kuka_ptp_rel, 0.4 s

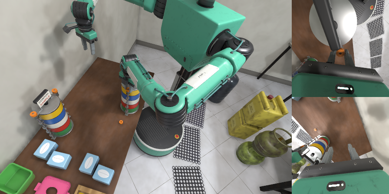R joints 97 57 -97 113 -87 87 34, 537 -284 1215, 1 1 -100, 35 -94 0, 50. L joints 81 12 -105 111 76 -78 121, 411 -46 1058, 0 0 -100, -34 94 0, 27. Torso joints 855. Base. Camera 730 461 1747, -43 -46 -78, -83 55 13

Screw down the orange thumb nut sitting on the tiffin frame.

R: PTP_REL {A1 -0.01, A2 0.04, A3 0.00, A4 -0.02, A5 0.01, A6 -0.01, A7 -0.07}
L: PTP_REL {A1 3.10, A2 -0.95, A3 -3.08, A4 0.09, A5 1.72, A6 3.23, A7 -46.57}
L: GRIP(19.4)
